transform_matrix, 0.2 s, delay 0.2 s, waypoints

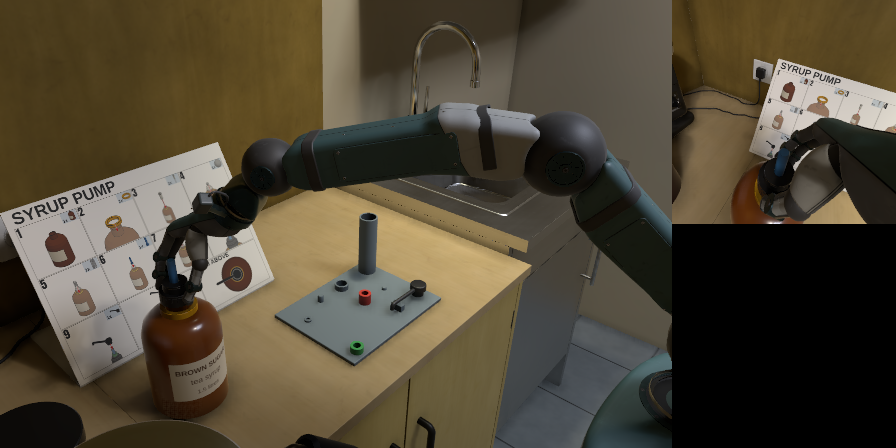R 662 418 1001, -6 45 -89, 100 -3 -8, 42, tips 13 16 124, 24 72 125, 6 73 125. Camera -4 781 1500, 61 -64 -48, -72 -69 0
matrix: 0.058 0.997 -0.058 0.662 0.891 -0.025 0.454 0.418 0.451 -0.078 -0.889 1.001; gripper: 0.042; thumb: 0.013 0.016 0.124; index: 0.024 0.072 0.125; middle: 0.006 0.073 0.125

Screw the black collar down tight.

matrix: 0.235 0.962 0.136 0.660 0.631 -0.258 0.731 0.416 0.739 -0.086 -0.668 1.000; gripper: 0.047; thumb: 0.013 0.012 0.124; index: 0.024 0.076 0.125; middle: 0.006 0.077 0.125
